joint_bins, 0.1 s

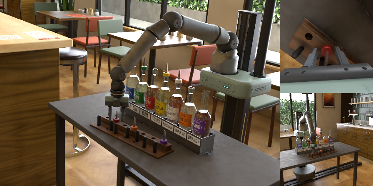R joints 10 67 0 70 0 43 -62, 668 -107 49, 0 0 -100, -79 61 0, 47. Torso joints 588. Base. Camera 1641 1233 749, -60 -73 -32, -78 62 6

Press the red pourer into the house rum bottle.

128 128 128 128 128 128 128 110 128 128 128 128
